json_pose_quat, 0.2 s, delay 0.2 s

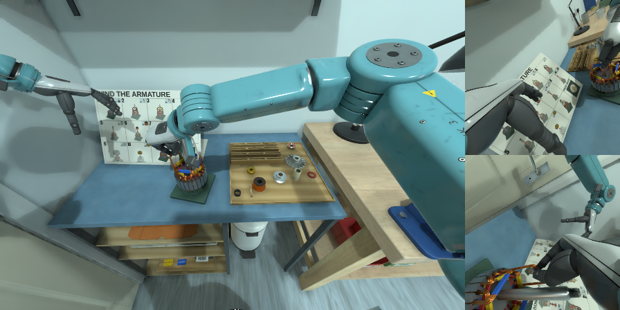R 552 89 1004, 42 0 -91, 31 94 14, 0, tips 15 38 124, 16 53 126, 7 45 63. L 667 290 1067, -5 -14 -99, -68 73 -7, 96, tips 15 12 123, 21 -106 124, 4 -106 125. Base. Head -12 42. Camera 177 -17 1302, 73 -15 -67, -21 -98 0
{"right": {"position": [0.552, 0.089, 1.004], "rotation": [0.210, 0.166, 0.963, 0.036], "gripper": 0.000, "thumb": [0.015, 0.038, 0.124], "index": [0.016, 0.053, 0.126], "middle": [0.007, 0.045, 0.063]}, "left": {"position": [0.667, 0.290, 1.067], "rotation": [0.051, 0.364, -0.928, 0.057], "gripper": 0.096, "thumb": [0.015, 0.012, 0.123], "index": [0.021, -0.106, 0.124], "middle": [0.004, -0.106, 0.125]}, "base": [0.000, 0.000, 0.000], "head": [-0.209, 0.734]}

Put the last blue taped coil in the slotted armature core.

{"right": {"position": [0.552, 0.089, 0.986], "thumb": [0.016, 0.045, 0.122], "index": [0.018, 0.045, 0.123]}}
